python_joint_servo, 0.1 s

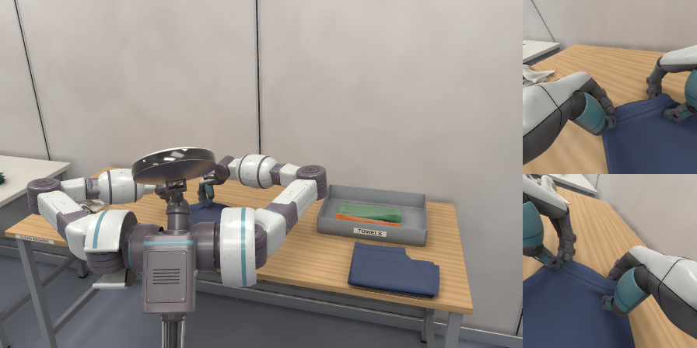R joints 130 34 -97 91 81 -47 32, 864 6 822, -6 14 -99, 85 53 2, 34, tips 23 33 152, 30 85 154, 6 89 153. L joints -49 132 82 116 47 -75 115, 803 125 829, 20 -30 -93, -84 -54 -1, 5, tips 22 -47 151, 29 -71 154, 6 -74 154. Torso joints 253. Base. Camera -1067 -257 1799, 92 0 -40, -1 -100 -2
right.servo_j([2.272, 0.599, -1.691, 1.587, 1.415, -0.814, 0.558])
right.gripper.move(0.034)
right.move_thumb(0.023, 0.033, 0.152)
right.move_index(0.030, 0.085, 0.154)
right.move_middle(0.006, 0.089, 0.153)
left.servo_j([-0.861, 2.312, 1.430, 2.019, 0.826, -1.315, 2.016])
left.gripper.move(0.005)
left.move_thumb(0.022, -0.047, 0.151)
left.move_index(0.029, -0.071, 0.154)
left.move_middle(0.006, -0.074, 0.154)
torso.move(0.253)
base.move(0.000, 0.000, 0.000)

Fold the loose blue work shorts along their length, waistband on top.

right.servo_j([2.265, 0.607, -1.693, 1.599, 1.402, -0.803, 0.566])
right.gripper.move(0.028)
right.move_thumb(0.022, 0.036, 0.152)
right.move_index(0.030, 0.083, 0.153)
right.move_middle(0.006, 0.086, 0.154)
left.servo_j([-0.862, 2.313, 1.430, 2.016, 0.827, -1.314, 2.015])
left.gripper.move(0.001)
left.move_thumb(0.022, -0.049, 0.151)
left.move_index(0.029, -0.069, 0.153)
